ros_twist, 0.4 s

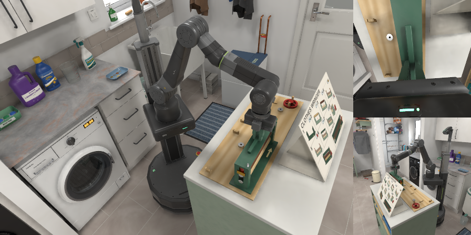R 569 265 188, 0 0 -100, 82 57 0, 14. Base. Camera 1128 -175 937, -74 15 -66, 33 93 -15

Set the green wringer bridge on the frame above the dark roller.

twist: {linear: {x: 0.000, y: -0.002, z: -0.007}, angular: {x: 0.00, y: 0.00, z: 0.00}}
gripper: {position: 0.034}
cmd_vel: {linear: {x: 0.000, y: 0.000}, angular: {z: 0.000}}
